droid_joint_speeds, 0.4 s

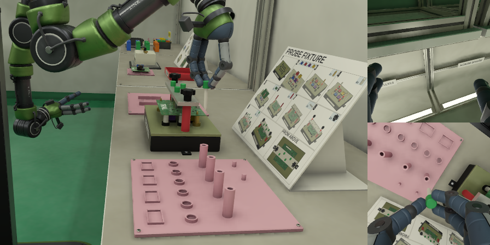R joints 14 8 120 -24 -96 -149, 491 -369 197, -1 1 -100, -58 82 1, 6, tips 0 -11 145, 12 12 146, -12 11 146. L joints -8 -20 22 -113 -108 93, 148 365 -28, 91 27 31, -33 94 14, 126, tips 0 75 145, 12 -74 147, -12 -74 147. Torso joints 709. Base. Camera 312 -1118 325, 17 95 -28, 99 -16 6

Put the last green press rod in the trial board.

[-0.58, 0.04, 0.17, -0.27, -0.34, 0.23, 1.00, 0.000, 0.000, 0.000, 0.000, 0.000, 0.000, 0.000, 0.000, 0.000, 0.00, 0.00, 0.00, 0.00, 0.00, 0.00, 0.00, 0.000, 0.000, 0.000, 0.000, 0.000, 0.000, 0.000, 0.000, 0.000, 0.000, 0.000, 0.000, 0.000]
